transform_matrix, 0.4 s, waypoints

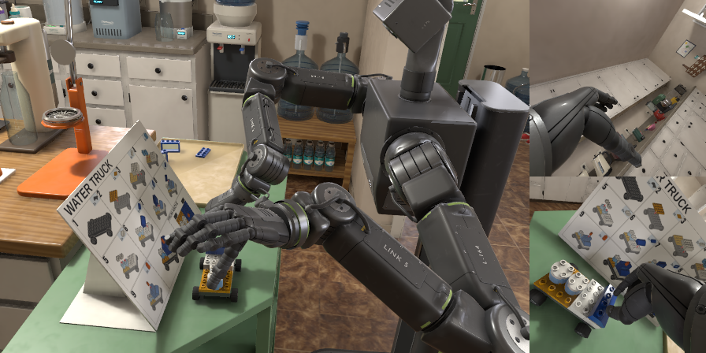R 446 126 92, 0 0 -100, 100 3 0, 10, tips 12 23 104, 13 55 105, 5 37 62, -8 34 56, -18 33 50. L 420 519 337, 66 56 -50, -38 -32 -87, 81, tips 13 10 103, 18 -89 104, 3 -90 105, -11 -90 102, -24 -88 86. Base. Camera 328 950 690, 3 -88 -47, -100 -6 4
right matrix: -0.027 1.000 -0.004 0.446 1.000 0.027 0.001 0.126 0.001 -0.004 -1.000 0.092; gripper: 0.010; thumb: 0.012 0.023 0.104; index: 0.013 0.055 0.105; middle: 0.005 0.037 0.062; ring: -0.008 0.034 0.056; little: -0.018 0.033 0.050
left matrix: 0.646 -0.380 0.662 0.420 -0.764 -0.325 0.558 0.519 0.003 -0.866 -0.500 0.337; gripper: 0.081; thumb: 0.013 0.010 0.103; index: 0.018 -0.089 0.104; middle: 0.003 -0.090 0.105; ring: -0.011 -0.090 0.102; little: -0.024 -0.088 0.086
base: 0.000 0.000 0.000

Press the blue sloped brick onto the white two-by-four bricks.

right matrix: -0.027 1.000 -0.004 0.446 1.000 0.027 0.001 0.127 0.002 -0.004 -1.000 0.078; gripper: 0.011; thumb: 0.013 0.023 0.105; index: 0.012 0.056 0.106; ring: -0.009 0.034 0.056; little: -0.017 0.033 0.050
left matrix: 0.646 -0.380 0.662 0.420 -0.764 -0.324 0.558 0.519 0.002 -0.866 -0.500 0.337; middle: 0.003 -0.089 0.105
